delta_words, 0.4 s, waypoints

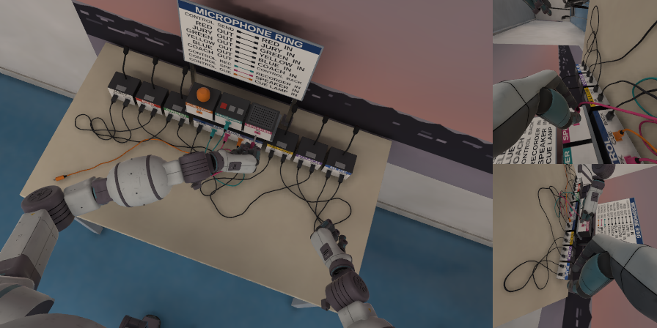R 361 1263 235, 54 70 46, -65 0 76, 11, tips 21 35 153, 23 80 155, 9 54 92. L 107 1327 532, 32 57 76, -94 9 32, 0, tips 20 -45 153, 24 -73 156, 9 -56 78. Base. Camera 1477, 7 94 34, 100 -7 0

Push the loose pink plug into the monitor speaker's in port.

R right 0 close 1t499500500i500500500m500500500 L right 3 down 2 away 4 tipnear 2 ccw 1 tipleft 1t502487496i502513496m500500500 B500500500
